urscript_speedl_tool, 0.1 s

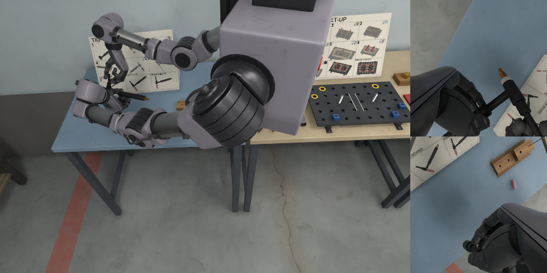R -449 683 889, -69 64 -33, 67 74 4, 13, tips 15 33 125, 22 60 125, 5 60 125, -11 41 62, -27 38 57. L -409 737 845, 31 30 90, 16 -95 26, 14, tips 15 -31 124, 22 -60 126, 5 -60 125, -12 -60 122, -30 -55 109. Base. Camera 1803, -6 78 63, 100 7 0

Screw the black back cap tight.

speedl(in_tool([0.004, -0.004, -0.002, 0.01, -0.71, -1.31]), a=5) # right
rq_move(211) # right
set_thumb([0.000, 0.000, 0.000]) # right
set_index([0.000, 0.000, 0.000]) # right
set_middle([0.000, 0.000, 0.000]) # right
set_ring([0.000, 0.000, 0.000]) # right
set_little([0.000, 0.000, 0.000]) # right
speedl(in_tool([0.000, 0.000, 0.000, 0.00, 0.00, 0.00]), a=5) # left
rq_move(255) # left
set_thumb([0.000, 0.000, 0.000]) # left
set_index([0.000, 0.000, 0.000]) # left
set_middle([0.000, 0.000, 0.000]) # left
set_ring([0.000, 0.000, 0.000]) # left
set_little([0.000, 0.000, 0.000]) # left
set_base([0.000, 0.000, 0.00])
